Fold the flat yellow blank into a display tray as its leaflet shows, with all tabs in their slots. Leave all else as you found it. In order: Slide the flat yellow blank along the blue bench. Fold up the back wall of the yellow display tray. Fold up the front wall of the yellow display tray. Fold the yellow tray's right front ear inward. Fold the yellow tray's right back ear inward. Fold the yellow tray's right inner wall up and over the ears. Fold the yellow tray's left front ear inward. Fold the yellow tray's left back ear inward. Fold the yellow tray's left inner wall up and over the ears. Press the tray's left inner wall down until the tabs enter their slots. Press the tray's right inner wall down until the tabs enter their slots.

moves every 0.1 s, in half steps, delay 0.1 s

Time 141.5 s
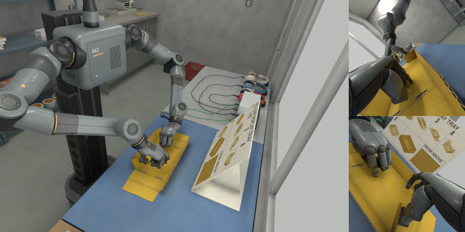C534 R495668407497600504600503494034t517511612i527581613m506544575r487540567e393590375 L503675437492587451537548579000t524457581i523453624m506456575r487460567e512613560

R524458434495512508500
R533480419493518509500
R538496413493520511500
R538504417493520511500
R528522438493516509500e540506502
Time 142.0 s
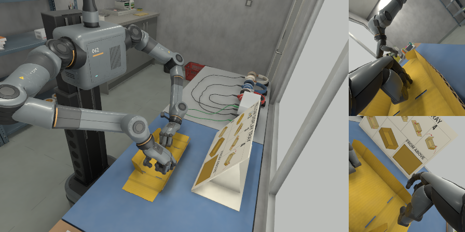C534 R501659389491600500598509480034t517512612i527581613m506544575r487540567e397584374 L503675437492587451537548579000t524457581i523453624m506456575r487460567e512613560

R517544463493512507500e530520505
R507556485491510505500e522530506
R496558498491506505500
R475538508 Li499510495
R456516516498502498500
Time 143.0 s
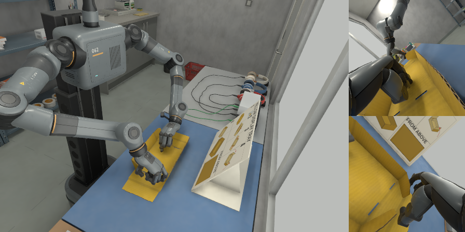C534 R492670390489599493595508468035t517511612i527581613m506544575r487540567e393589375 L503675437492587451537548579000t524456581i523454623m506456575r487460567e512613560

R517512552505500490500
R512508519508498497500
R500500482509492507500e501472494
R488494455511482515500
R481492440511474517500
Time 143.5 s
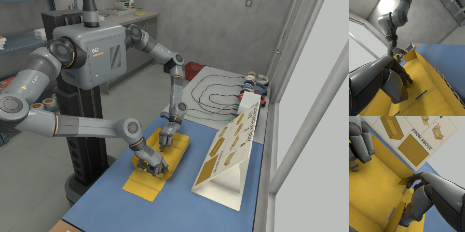C534 R493671398493600497595506471035t517511612i527581613m506544575r487540567e393591375 L503675437492587451537548579000t524456581i523453623m506456575r487460567e512613560

R485496446507468511500
R494500459504464504500 Li499512495
R497502468502462500500
R499502472502462498500 Li499512494
R499504472500462498500 Li499511495
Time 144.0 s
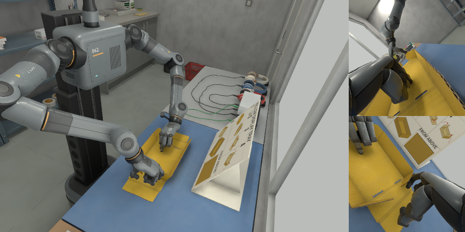C534 R489670386486599499599514500035t517511612i527581613m506544575r487540567e391580374 L503675437492587451537548579000t524456581i523453624m506456575r487460567e512613560

R499504472500462498500 Li499511495
R499504472502462500500
R499504472502464498500
R498508478505466490500
R495516484509468485500
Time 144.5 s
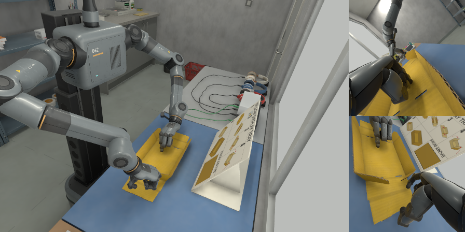C534 R488670379488599496593512534035t517511612i527581613m506544575r487540567e393577374 L503675437492587451537548579000t524456581i523453624m506456575r487460567e512613560

R495520488512474477500
R497524492514480473500
R497530494512488479500
R498534496507494487500e502526502
R502524498e506512501
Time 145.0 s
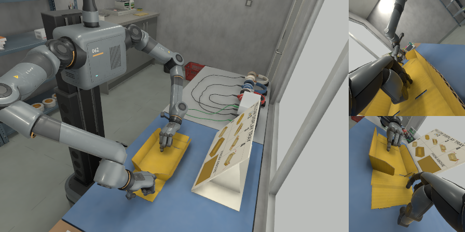C534 R487676376508600505584491553035t517511612i527581613m506544575r487540567e391584374 L503675437492587451537548579000t524456581i523453624m506456575r487460567e512613560

R502510500500498498500e502506500
R502510500t499500501
hold
R504510502
R505510509
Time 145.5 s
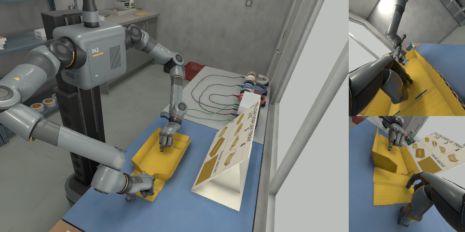C534 R487677376511599506583488554034t518512611i527581613m506544575r487540567e391585374 L503675437492587451537548579000t524456581i523453624m506456575r487460567e512613560

R509508515
R508506519t500499502
R508506519
R503506512
hold
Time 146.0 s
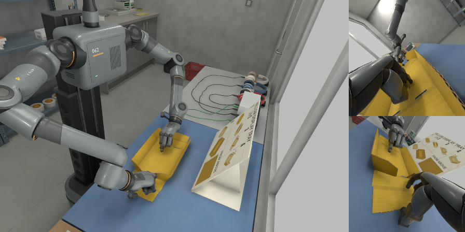C534 R488677379511599506583488554035t516511612i527581613m506544575r487540567e391585374 L503675437492587451537548579000t524456581i523453624m506456575r487460567e512613560

R501500506t502501501
R503492508502500502500t503502501
R509482513497502508500t504502500
R513478517493506515500t504503499 Li499510496
R514482519490514519500t505504499
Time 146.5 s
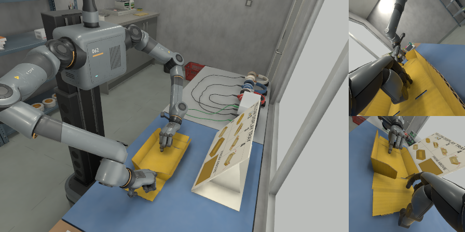C534 R488675380508600505584491554037t515509613i527581613m506544575r487540567e391582374 L503675437492587451537548579000t524456581i523454624m506456575r487460567e512613560

R516486522490524521500t505505498
R516490520492530519500t506506498 Li499508496
R516496520497534514500
R516500518499536508500t507506498 Li499509496
R516502520502538504500t508506498 Li499509496
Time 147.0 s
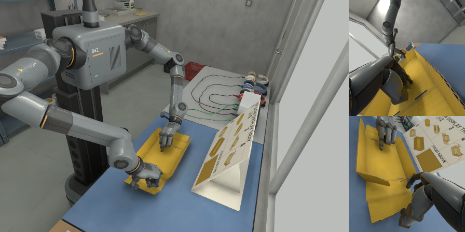C534 R490670382492600496593509536037t514509613i527581613m506544575r487540567e395576374 L503675437492587451537548579000t524458581i523455623m506456575r487460567e512613560

R516506520502540500500t509507498
R515508517502540498500t510507498
R506504505506538499500e486508501 L504528504i499507497
R495500488510538497500t509505500
R484492472512538497500 Li499507497
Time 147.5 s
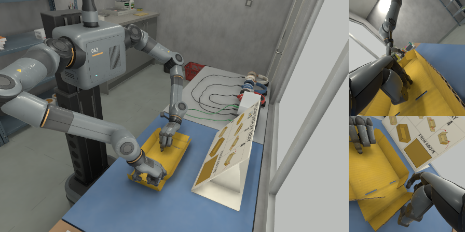C534 R491667384488599500599512503032t519514609i527581613m506544575r487540567e394576374 L503675438492587451537548579000t524458581i523455623m506456575r487460567e512613560

R477484466512538495500t502502501 L502526500i499506497
R479484464513536493500t496498502
R479496466513534493500t494496502 L502526500
R483512468515532489500t494496501 Li499507497
R485526469517530485500
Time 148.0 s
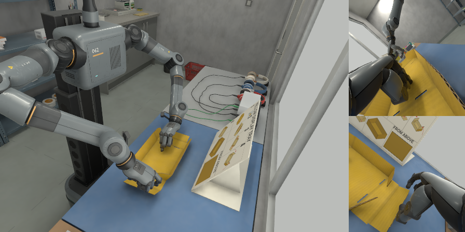C534 R486664376495599514596509472031t521515611i527581613m506544575r487540567e385574375 L504675438492587451537548579000t524457581i523454623m506456575r487460567e512613560

R485534469518528482500
R486540473518524482500
R495550488517514485500 L502526502
R504552498517506489500
R506534503
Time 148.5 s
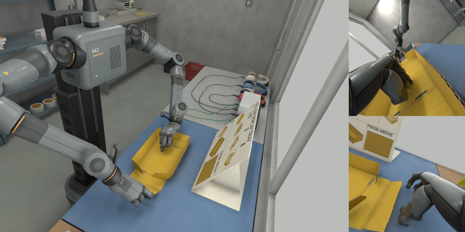C534 R483673371514595529588502452034t517512612i527581613m506544575r487540567e379580376 L503675438492587451537548579000t524457581i523455623m506456575r487460567e512613560

R502514500504502498500 Li500506497
hold
Li500506497
R504502500
R511504515
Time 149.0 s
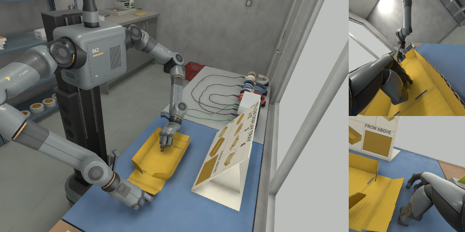C534 R483677372517593533587502451034t517512612i527581613m506544575r487540567e379584376 L503675438492587451537548579000t524458581i523455623m506456575r487460567e512613560

R515506531502500498500 Li500505497
R518506542504500496500
R518504542504500498500
R519504538t500499500 Li500505497
R515502531502500500500 Li500504497
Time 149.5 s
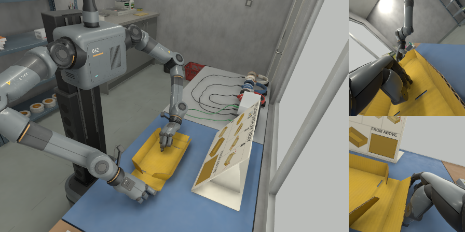C534 R486678380518592535587501451034t517512612i527581613m506544575r487540567e378589377 L503675438492587451537548579000t524458581i523455623m506456575r487460567e512613560

R511502517 Li500504498
R505502507 Li500503498
R505494507498500500500i500500501
R507482511496500502500 Li500502498
R509474517491498505500 Li500502499
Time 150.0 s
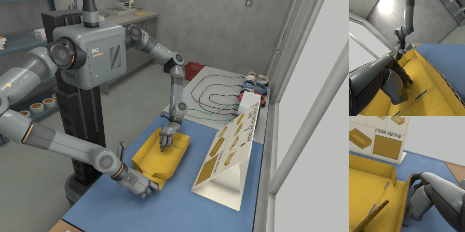C534 R488677384519592535587501450035t517511611i527581612m506544575r487540567e378591377 L503675438492587451537548579000t524458581i523455623m506456575r487460567e513613560

R510472521487498509500e509480495 L502526500502500498500i500501499
R510470527483498511500t501500501e515478493 L502526502
R509470531481498512500i500499501e517482493 Li500500499
R509472537478498516500e521492494 Li500499500
R507470539476498518500e527498494 Li500499500
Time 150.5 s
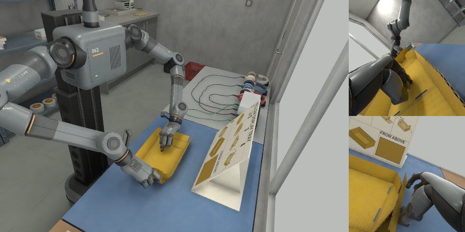C534 R489668388512597522587500450034t516512612i527582613m506544575r487540567e380586376 L504675438492587451538548579000t524458581i523454623m506456575r487460567e512613560

R505466537474498518500t501499500e529500495 Li500498500
R505464531476498516500 L500526498i500498500
R508476527483500511500i500499500 Li500497500
R510494527491500505500
R512516525i500499499 Li500496501
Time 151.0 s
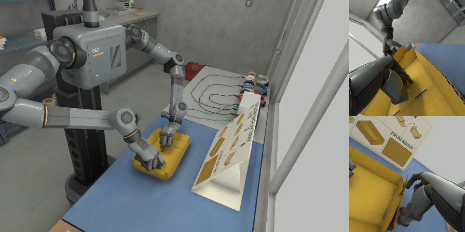C534 R490659397500600502587501450035t518511612i527581614m506544575r487540567e387586375 L504675438492587451538548579000t524457581i523453624m506456575r487460567e512613560

R512530523
R509538515 Li500495501
R504542504t499500500i500501500
R497540490502500502500 Li500495501
R492538479506500501500 Li500495501
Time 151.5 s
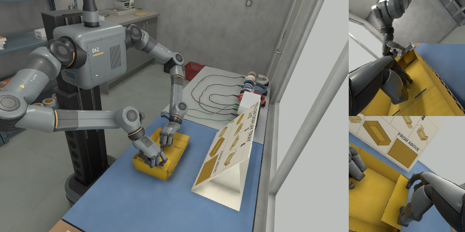C534 R493663403500600501587500451034t518512611i527580612m506544575r487540567e392593376 L504675438493587451538548579000t524457581i524452624m506456575r487460567e512613560

R494538477516496495500i500502502
R496542482527494490500
R495544484531492487500t497500502i500502503 Li500495501
R497546486529492487500
R497544486519496494500t495500503 Li501494501
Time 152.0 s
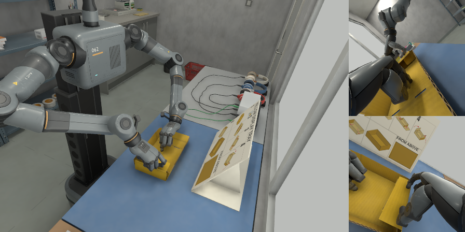C534 R492664402508598517589501455034t520511610i527580612m506544575r487540567e385590376 L504675438493587451538548579000t524457581i524451624m506456575r487460567e512613560

Rt494500503i500503502
Rt493500503i500503502
Rt492500504
Ri500504502 L499520494
Rt492500504 L499498494i501494501
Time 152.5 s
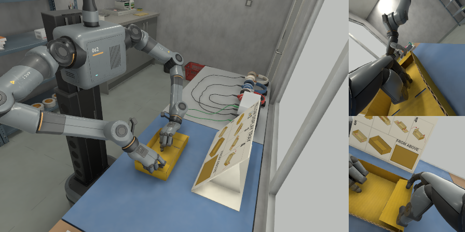C534 R492666403511596525590501457034t520511610i527580613m506544575r487540567e383589376 L504675439493587451538548579000t524457581i524451624m506456575r487460567e512613560

R497534486t492500504 L501468494
L504436496504494500500
R495532488 L512422503510486503500i500502500
Rt492501503 L521430512519472508500i500503499
R497534488i500503501 L530442521527460510500i500503499
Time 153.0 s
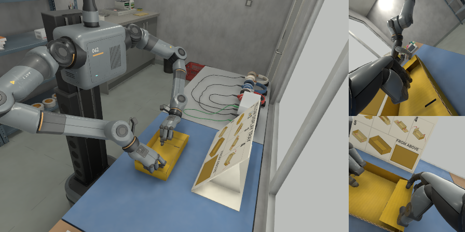C534 R492665402510596526590502457034t518512611i527581614m506544575r487540567e383589376 L504664440495589454534545583000t524456581i524449625m506456575r487460567e517602562

R497534488 L530456521527458510500i500502499
Rt492501502i500502500 L525468516523466508500
L515484507514482505500
Li500502500
Ri500501500 L505504494502500500500
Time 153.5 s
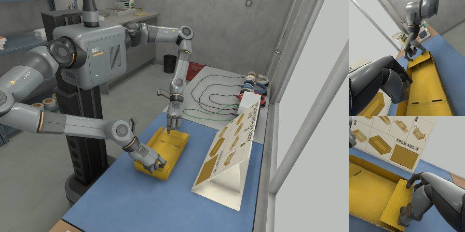C534 R492665402510596526590502457035t517512611i527583614m506544575r487540567e384589376 L510653446499596471503529596000t524456581i523453623m506456575r487460567e522575561

hold
Rt494501503i500500499 Li500499500
Ri500499500
R497534488t495501503i500499500
Rt496501503i500498500 L505506492
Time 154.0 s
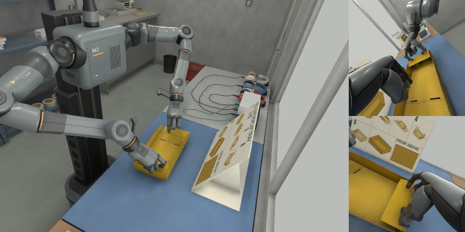C534 R492665402509596526590503457035t515512611i527583613m506544575r487540567e384588376 L510653446500596472503528596000t524456581i523454623m506456575r487460567e523574560

R497534490 L507508491
Rt497501503 L509508491
hold
Rt498501504i500499500
hold
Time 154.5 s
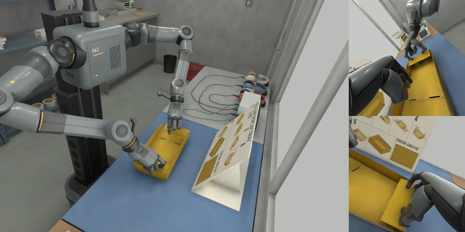C534 R492665402509596526590503457034t515512610i527582613m506544575r487540567e384588376 L511653445499596472503528596000t524456581i523453623m506456575r487460567e523575560

Rt499501504i500499500
hold
Rt498502503
hold
Lt500500501
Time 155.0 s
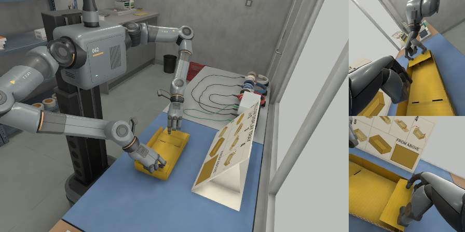C534 R492665402509596526590503457034t519512611i527581613m506544575r487540567e384588376 L511653445499596472503528596000t524456581i523453623m506456575r487460567e523575560

Rt495502503 Lt499500512i501487504
Lt496515534i503465505
Lt494543541i504455502
Rt494502503 Lt494554529i504459498
Lt497544510i503471495
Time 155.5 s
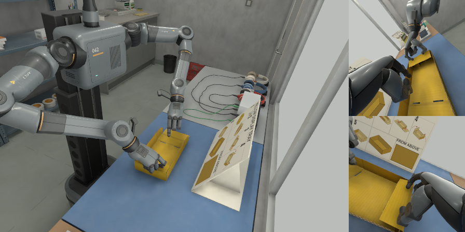C534 R492665402509596526590503457034t519512611i527581613m506544575r487540567e384588376 L511653445499596472503528596011t521467612i526424629m506456575r487460567e523575560

Rt494502502 Lt499522499
Rt493503502 Lt500508498
Lt499504499
Lt500497501i500503501
L496508504506494505500t500488501i499511501
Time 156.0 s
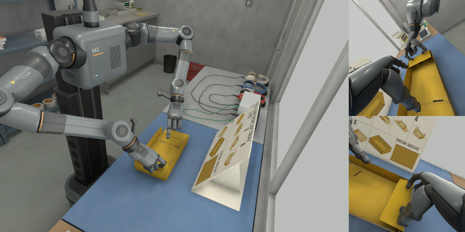C534 R492665402510596526590503457034t518512611i527581613m506544575r487540567e384589376 L511653445499596472503528596070t517512622i529395624m506456575r487460567e523575560

Rt493503502 L487514513513484509500t500483499i498516500
L480518520519478512500t500486496i499513498
Ri500501500 L478520526521476512500t500488489i499511491
L475522528523474512500t500495493i500505493
L475522528523474514500t500496493i500504493
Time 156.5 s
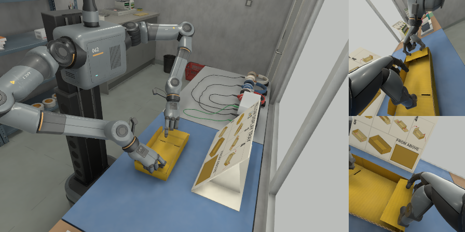C534 R492666402510596526590503457034t517512610i527581613m506544575r487540567e383589376 L506656451495598483487516598042t517493619i527413622m506456575r487460567e523569557

L478524526523474514500t500499500i500501500e502466474
L480524526523474514500t500492499i499508499m500500498r500500499
Rt495503503 L480522526523476512500t500499499i500502498m500501500r500499500
Ri500500501 L482520524521478512500t500494498i500506498m500500499r500500499
L489514515515486507500t500491498i499509498m500500497r500500497
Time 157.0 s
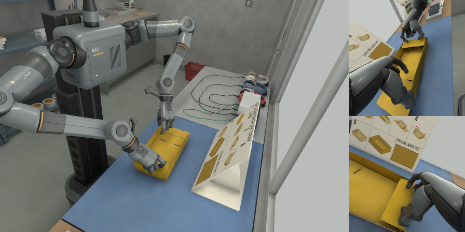C534 R492666402510596526590503457034t516512610i527581613m506544575r487540567e383589376 L499662460485599501463494593031t517486614i527421616m506456574r487460566e523561551

Rt496503503 Lt501487497i499512497m500500497r500500497
Lt500505500i501495500m500500501r500500501
Ri500501501 Lt500510500i501490499m500500503r500500503
hold
Rt497504503 L503508494
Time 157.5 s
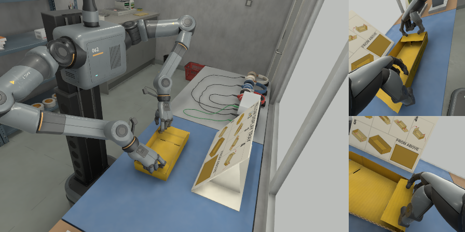C534 R492665402510596526590502457034t516512610i527581613m506544575r487540567e383589376 L497663463482598506458487590028t518484612i527423614m506456574r487460566e523560549

L503530494500500502500
R499530490 L507552495
R499528490 L517552491500498500500
L527538486500494498500
Rt497503503 L544520478498486498500e503510490
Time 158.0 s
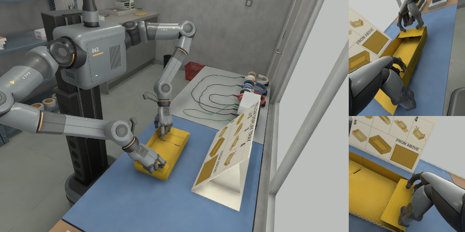C534 R492665402510596526590502457034t516512610i527581613m506544575r487540567e383589376 L498671463482598506458487590035t517489612i527419613m506456575r487460567e524567548

Rt498504503 L557506467498480496500e501506484
L556498453499474492500e503508472
R499528488 L545500442499470490500e502518456
Rt498503502 L524502434497466490500t500499500e503524446
L504502430497466488500e498528432
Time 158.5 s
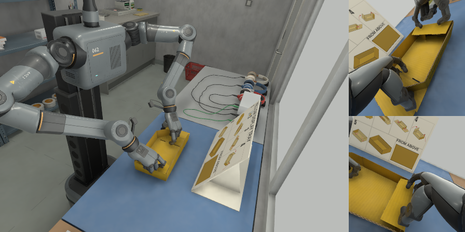C534 R492665402510596526590502457033t517512610i527581613m506544575r487540567e383588376 L510673453487599501440491580035t517489612i527419613m506456575r487460567e525571542

L481504438499468488500e493528427
L472500453501472490500
L488484481
L514466505
L540452524504498500500
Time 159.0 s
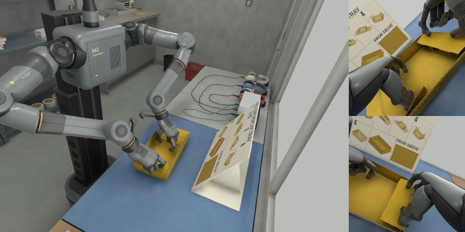C534 R492665402510596526590502457034t517512610i527581613m506544575r487540567e383588376 L507671441496600498422498562034t517488612i527419613m506456575r487460567e524576527

Rt499504503 L555448533506496503500e502446544
Rt499504502 L573464539510488503500e500448542
L587486540514480503500e499464534
L587500538516478503500e498476522
L575510533514480503500e499488512
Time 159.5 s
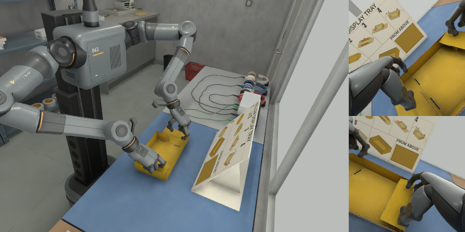C534 R492665402510596526590502457034t518512610i527581613m506544575r487540567e383589376 L522661451494600504417493555034t517488612i527419613m506456575r487460567e525564538

L551532519514484501500e501506490
L524554506514490501500e501522468
L498552502510494499500
L480534504
L457516510500498496500
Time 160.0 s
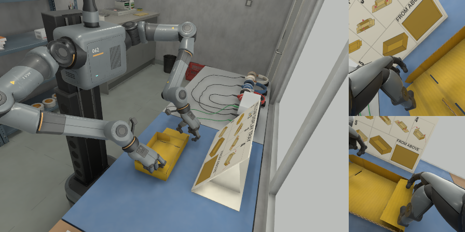C534 R492666403510596526590502457034t518512610i527581613m506544575r487540567e383589376 L532669457492599514411486543034t517488612i527419613m506456575r487460567e525566535

Rt497504502 L443508513499500494500
L434506498499500494500
L436506478497500494500e497516466
L446508455493500493500i500501500e496518453
L459510442491498493500e495522447
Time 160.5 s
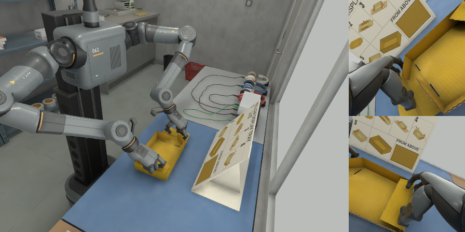C534 R492665402510596526590502457034t518512610i527581613m506544575r487540567e383589376 L517670458497599512410492542034t517488612i527418613m506456575r487460567e525570532

L479508438490496497500
L493504439
Rt499498503i500501500 L504498476498506504500i500501500
R496516496500500498500i500500499 L512494521501512510500
Rt499495502 L525492558505520516500e513464575
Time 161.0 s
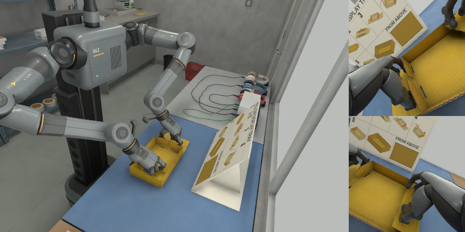C534 R492668401510596526590502457029t517518610i527582614m506544575r487540567e383589376 L512672446499600506409496541034t517488612i527419613m506456575r487460567e523574523

Rt499494502i500499500 L530492573504528518500e508456587
Rt499492502 L527496559503534512500
Rt499492502 L520500540499536506500
Rt498492502 L518502526500538502500
Rt498492502 L518502524500538500500
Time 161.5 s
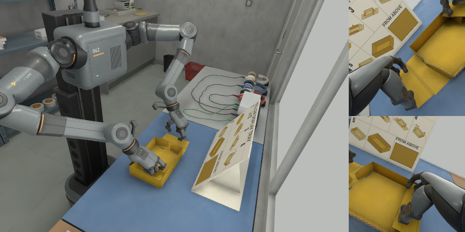C534 R493668401510596525590502457030t518516611i527581613m506544575r487540567e383590376 L518670461489599510423486563034t517488612i527419613m506456575r487460567e525566543

Rt497492502 L518502522498536500500
Rt497494501 L518502522498536500500
L516502522498538500500e494484526
L516504522496538498500e494488526
L512508519490534495500
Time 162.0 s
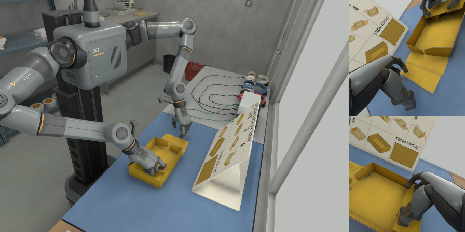C534 R493668401510596526590502457035t518511611i527581613m506544575r487540567e383590376 L522670467493599511450487586034t517488612i527419613m506456575r487460567e523563552

L509512517482530494500
Rt498497500 L503520514476526494500
L501524510473520492500
L501532508476512494500
Rt498496501 L501534506484506497500
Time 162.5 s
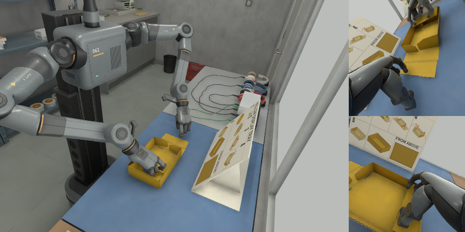C534 R492668401510596526590502457036t517510610i527581613m506544575r487540567e383590376 L524674470501600495475505597034t517488612i527419613m506456575r487460567e520574567

L500522502492502497500
Rt498496501 L500512500t500501501
hold
hold
R500512498 L500492496t500503502
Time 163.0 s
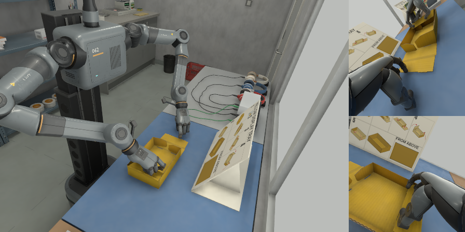C534 R492668401510596526590502457038t517508611i527581613m506544575r487540567e383590376 L524677471503599488478512597033t517487610i527419613m506456575r487460567e518582573

R498514498 L499476492t500503503
R496516496t498498501 L496478474498502500500t500502501
R496518496t498498501 L494490459500506500500t500499500
L493500449500506500500t500499499
Rt498498501 L495506449500506500500
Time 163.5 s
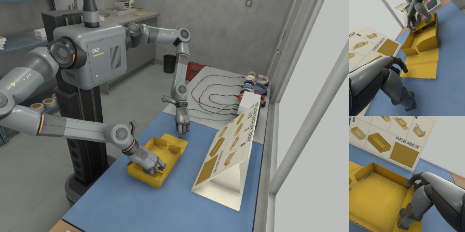C534 R492668401510596526590502457039t517507610i527581613m506544575r487540567e383590376 L523674467503599488479512597035t517489612i527419613m506456575r487460567e519580569

L497520466500504500500
Rt498499501 L499528484
L500522496
hold
hold
